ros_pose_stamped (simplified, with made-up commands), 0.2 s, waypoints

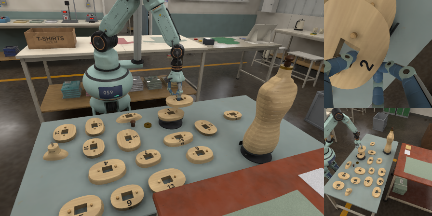R 285 351 138, 5 1 -100, -100 -3 -5, 24, tips 0 -46 146, 4 4 145, -7 4 145. Base. Camera 1237 -63 635, -82 29 -49, 31 95 3
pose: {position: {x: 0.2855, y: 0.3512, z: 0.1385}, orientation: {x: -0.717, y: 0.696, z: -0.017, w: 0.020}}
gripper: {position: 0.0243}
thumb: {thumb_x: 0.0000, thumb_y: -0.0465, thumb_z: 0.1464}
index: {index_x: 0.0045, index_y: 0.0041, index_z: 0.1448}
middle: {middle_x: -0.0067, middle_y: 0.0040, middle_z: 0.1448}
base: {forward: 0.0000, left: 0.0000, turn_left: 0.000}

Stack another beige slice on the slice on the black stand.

pose: {position: {x: 0.2924, y: 0.3186, z: 0.1231}, orientation: {x: -0.715, y: 0.699, z: -0.021, w: 0.018}}
gripper: {position: 0.0093}
thumb: {thumb_x: 0.0000, thumb_y: -0.0216, thumb_z: 0.1403}
index: {index_x: -0.0095, index_y: -0.0138, index_z: 0.1308}
middle: {middle_x: 0.0093, middle_y: -0.0120, middle_z: 0.1318}
